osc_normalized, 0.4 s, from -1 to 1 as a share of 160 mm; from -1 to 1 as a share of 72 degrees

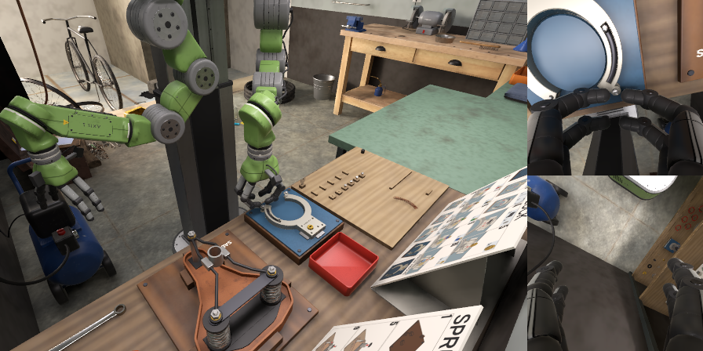R 69 -525 845, 0 0 -100, 87 50 0, 126, tips 18 -74 147, 18 74 147, -18 74 147, -18 -74 147. L 398 -151 849, 0 0 -100, -27 -96 0, 11, tips 19 14 131, 18 -14 131, -18 -13 130, -18 13 130. Base. Camera 838 -564 1365, -59 57 -58, 69 72 1

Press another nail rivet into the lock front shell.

[0.000, 0.000, 0.000, 0.000, 0.000, 0.000, -1.00, 0.000, 0.000, 0.000, 0.000, 0.000, 0.000, 0.000, 0.000, 0.000, 0.000, 0.000, 0.000, 0.031, 0.102, 0.087, 0.001, 0.000, 0.021, 0.81, 0.000, 0.000, 0.000, 0.000, 0.000, 0.000, 0.000, 0.000, 0.000, 0.000, 0.000, 0.000, 0.000, 0.000, 0.000]
